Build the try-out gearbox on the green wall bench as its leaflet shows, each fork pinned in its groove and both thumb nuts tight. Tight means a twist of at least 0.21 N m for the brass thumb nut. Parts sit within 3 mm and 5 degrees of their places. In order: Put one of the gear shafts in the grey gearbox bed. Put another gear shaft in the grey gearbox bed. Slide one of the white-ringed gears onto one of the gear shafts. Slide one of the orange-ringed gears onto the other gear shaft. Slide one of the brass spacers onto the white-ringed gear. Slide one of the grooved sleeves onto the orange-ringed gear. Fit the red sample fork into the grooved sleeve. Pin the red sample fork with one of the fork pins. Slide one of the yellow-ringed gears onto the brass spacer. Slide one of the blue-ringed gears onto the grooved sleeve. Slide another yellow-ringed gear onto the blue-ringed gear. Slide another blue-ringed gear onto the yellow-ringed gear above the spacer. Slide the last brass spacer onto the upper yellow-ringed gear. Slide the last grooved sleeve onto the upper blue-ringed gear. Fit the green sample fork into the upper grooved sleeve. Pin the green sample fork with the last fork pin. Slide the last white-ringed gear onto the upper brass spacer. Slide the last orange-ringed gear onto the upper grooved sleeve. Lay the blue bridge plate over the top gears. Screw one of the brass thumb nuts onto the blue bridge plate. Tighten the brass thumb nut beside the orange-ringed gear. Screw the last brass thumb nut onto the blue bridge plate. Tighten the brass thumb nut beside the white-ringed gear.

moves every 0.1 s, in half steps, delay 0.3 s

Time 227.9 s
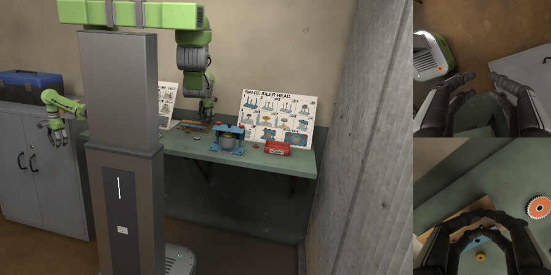C522 R506641674500600500569500427010t519486646i518512646m482505643r482494643e497570597 L309658602500600500420500560023t519520646i518480647m482480647r482519647e378600567

R468450481500506500500
R440454470500514500500
R421462463500520500500
R411470458498522500500
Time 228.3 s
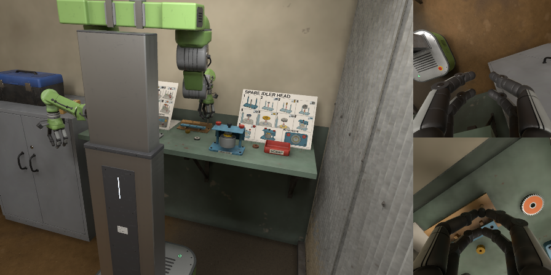C522 R504632673500600500568500427010t518487646i518513646m482505643r482494643e495568595 L309658602500600500420500560023t519520646i518480647m482480647r482519647e378600567

R409474456498522500500
R409474458498522502500
R409474458498520502500
R409472456498520500500
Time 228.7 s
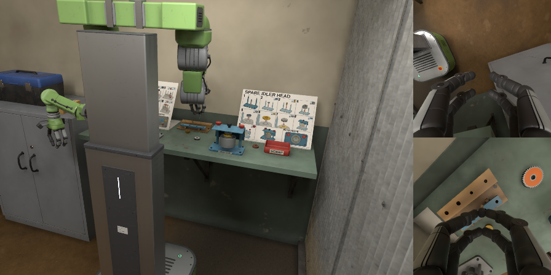C522 R487625665501600501557500418010t518487646i518513646m482505643r482494643e487571587 L309658601500600500420500560023t519520646i518480647m482480647r482519647e378600567

R409472456498522500500
R409472458498522500500
R407472456498522502500
R407472456498522502500
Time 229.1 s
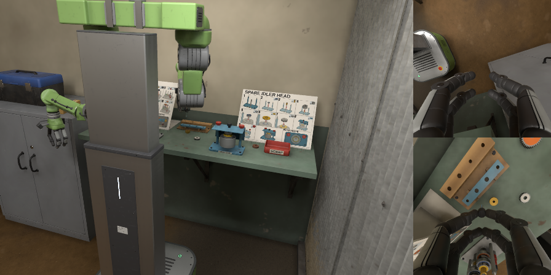C522 R469620658500600501545501411010t518487646i518513646m482505643r482494643e481572582 L309658602500600500420500560023t519520646i518480647m482480647r482519647e378600567

R409474456498522500500
R411474458500520500500
R411476458500520500500e462486488
R409480456500522502500
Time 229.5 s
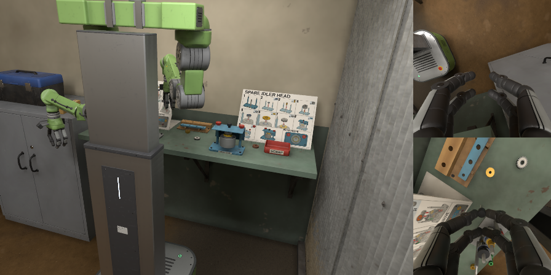C522 R449614649500600500529500404010t518487646i518513646m482505643r482494643e473571578 L309658602500600500420500560023t519520646i518480647m482480647r482519647e378600567

R409484456498522502500
R409490456498520502500
R409494458500520500500
R413502457500520500500
